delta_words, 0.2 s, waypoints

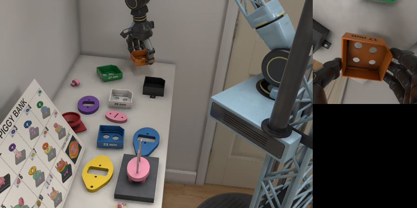R -6 775 1544, 14 99 9, -52 0 85, 87, tips 0 -56 176, 30 58 178, 0 54 178, -30 50 178. Camera 866, 4 56 83, 100 -7 0

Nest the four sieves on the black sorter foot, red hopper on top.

R right 7 up 6 near 20 cw 13 close 14t500523497i500488500m500491500r500484498
